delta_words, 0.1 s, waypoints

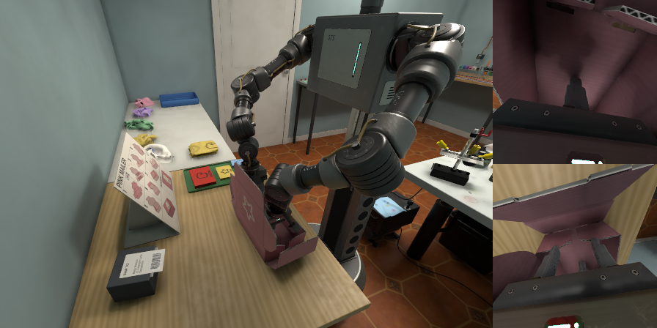R 28 583 689, 10 99 -13, 90 -3 44, 60. L 84 646 575, -9 98 18, -90 0 -44, 0. Base. Camera 667, 0 53 85, 100 0 0

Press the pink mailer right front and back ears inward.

R left 2 down 12 tipnear 1 tipleft 2 close 4 L right 9 up 56 near 24 tipaway 1 ccw 6 tipright 1 B500500500
